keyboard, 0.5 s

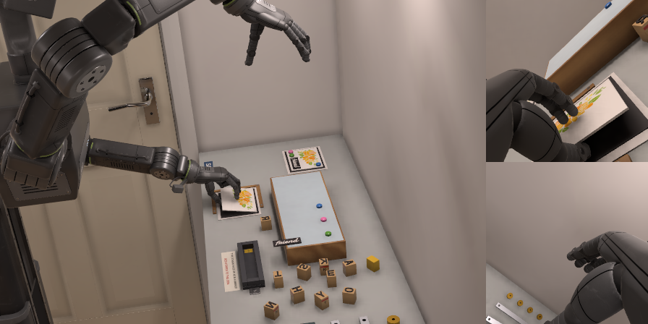R 5 514 1368, 0 100 0, 100 0 7, 81, tips 13 -10 103, 18 89 104, 3 90 105, -11 90 102, -24 88 86. L -155 1091 1877, 37 93 5, -92 37 -12, 30, tips 13 -16 104, 20 -58 106, 5 -58 105, -9 -34 53, -18 -32 47. Base. Camera 1114, -5 46 88, 99 11 0

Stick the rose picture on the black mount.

L> a3 f4 k2 j12 z19 thumb 0 6 0 index 0 -5 0 middle 0 -5 0 ring 0 0 1 little 0 0 1
